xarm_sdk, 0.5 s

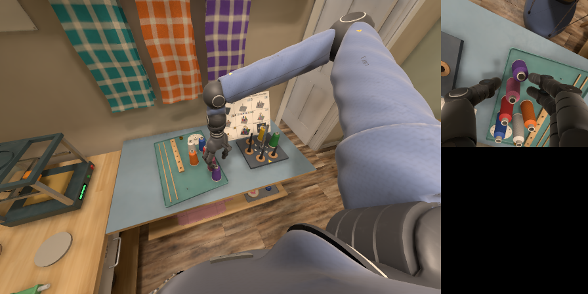R 587 -165 158, 0 -1 -100, -32 95 -1, 52, tips 0 -38 176, 15 37 178, -15 37 178. Base. Camera 133 -30 764, 65 -21 -73, -31 -95 0
arm.set_servo_cartesian([587.0, -164.7, 158.4, -179.5, -0.1, -161.2])
arm.set_gripper_position(290)
arm.move_thumb(0.0, -37.9, 176.4)
arm.move_index(15.2, 36.5, 178.3)
arm.move_middle(-15.2, 36.7, 178.1)
base.move(0.0, 0.0, 0.0)

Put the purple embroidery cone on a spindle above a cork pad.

arm.set_servo_cartesian([578.5, -153.4, 148.0, -180.0, -0.3, -161.3])
arm.set_gripper_position(289)
arm.move_thumb(0.0, -38.0, 176.4)
arm.move_index(15.2, 36.1, 178.3)
arm.move_middle(-15.2, 36.8, 178.0)
